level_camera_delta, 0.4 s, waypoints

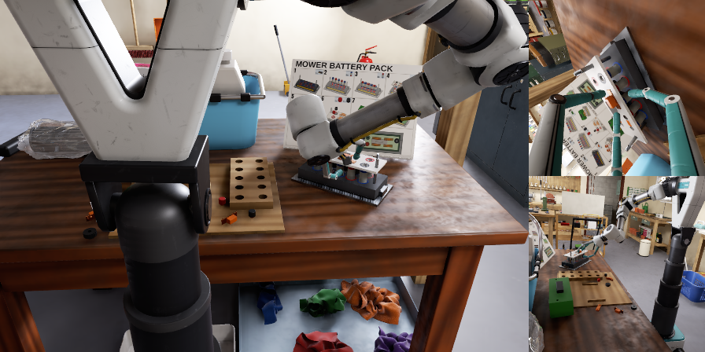R 212 498 1013, 42 65 63, -90 39 20, 50, tips 0 -31 199, 28 16 199, -27 15 199. Base. Camera 596, 0 47 88, 100 0 0

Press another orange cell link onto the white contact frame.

R466478471499515508501t500500500i500500500m500500500
